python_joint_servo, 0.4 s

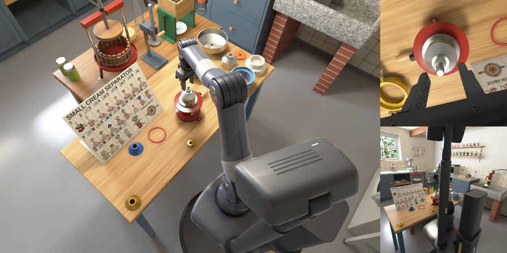R joints 27 38 65 0 77 -27, 525 -240 234, 1 0 -100, 1 100 0, 46. Torso joints 481. Base. Camera 17 348 1155, 33 -39 -86, -76 -65 1
arm.servo_j([0.480, 0.664, 1.128, 0.006, 1.345, -0.473])
arm.gripper.move(0.046)
torso.move(0.481)
base.move(0.000, 0.000, 0.000)

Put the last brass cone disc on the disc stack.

arm.servo_j([0.359, 0.537, 1.318, 0.006, 1.284, -0.353])
arm.gripper.move(0.054)
